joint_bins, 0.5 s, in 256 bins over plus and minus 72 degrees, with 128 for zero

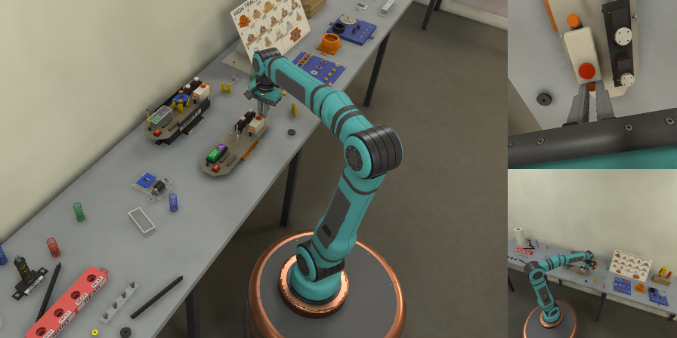R joints 52 -12 115 0 76 58, 343 -369 924, 0 -1 -100, 94 -35 0, 11. Camera 201 1031 2125, 8 -68 -73, -98 -17 6

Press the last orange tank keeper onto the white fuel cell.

128 128 126 128 131 128 0
